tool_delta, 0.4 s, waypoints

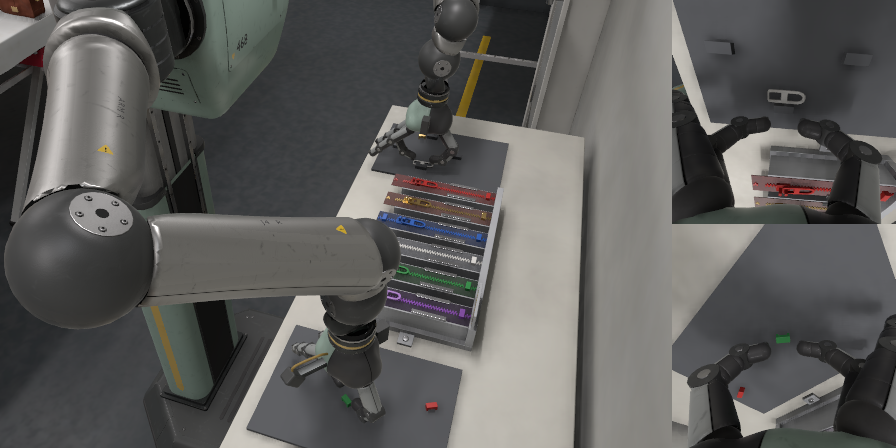R 16 741 450, -1 100 3, -56 -3 83, 26, tips 0 -23 129, 23 103 129, 0 21 131, -23 100 131. L 180 732 1002, -4 100 1, 95 4 -32, 27, tips 0 23 129, 23 -101 131, 0 -21 130, -23 -102 129. Base. Camera 761, 0 67 74, 100 0 0

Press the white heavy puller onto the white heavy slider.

R501502503500500498500t500500500i500499501m500500500r500503497 L499499507500500500502t500501500i500498498m500499500 B500500500
